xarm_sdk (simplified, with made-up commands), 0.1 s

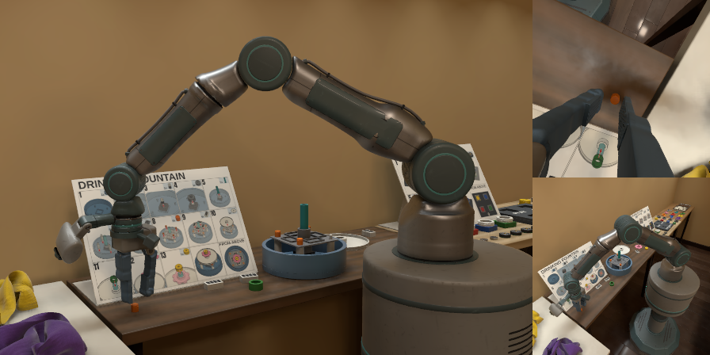R 483 460 37, 0 0 -100, 5 100 0, 29. Base. Camera -619 1073 470, 73 -67 -14, -68 -74 -1
arm.set_servo_cartesian([482.9, 460.4, 37.2, 179.8, 0.2, 177.3])
arm.set_gripper_position(277)
base.move(0.0, 0.0, 0.0)

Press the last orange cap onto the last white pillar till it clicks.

arm.set_servo_cartesian([482.7, 459.4, 23.5, 179.8, 0.2, 177.3])
base.move(0.0, 0.1, 0.0)
